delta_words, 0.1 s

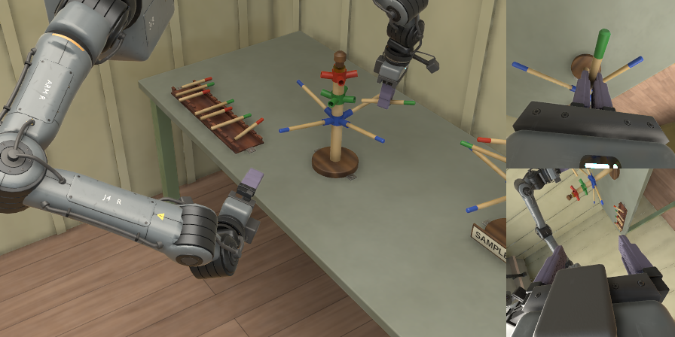R -39 825 1025, 25 18 95, -35 93 -9, 94. L 306 918 1517, -14 99 7, -46 0 -89, 10. Base. Camera 1156, -2 59 80, 100 3 0

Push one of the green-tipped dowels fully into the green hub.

R away 1 L left 9 down 2 away 6 cw 1 tipleft 1 close 10
